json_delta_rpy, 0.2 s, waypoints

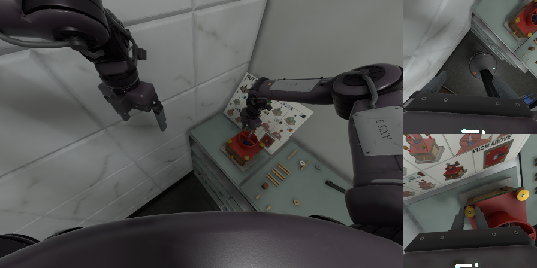R 585 -269 121, 0 0 -100, -94 -35 0, 24. L 394 149 440, 0 0 -100, -34 -94 0, 110. Base. Camera 129 -3 743, 57 -2 -82, -4 -100 0

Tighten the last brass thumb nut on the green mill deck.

{"right": {"position": {"x": -0.6, "y": -0.3, "z": -0.2}, "rotation": {"roll": -0.1, "pitch": 0.1, "yaw": -0.2}, "grip": 0.00}, "left": {"position": {"x": -0.1, "y": 0.1, "z": 0.1}}, "base": {"forward": -0.1, "left": 0.0, "turn_left": 0.0}}
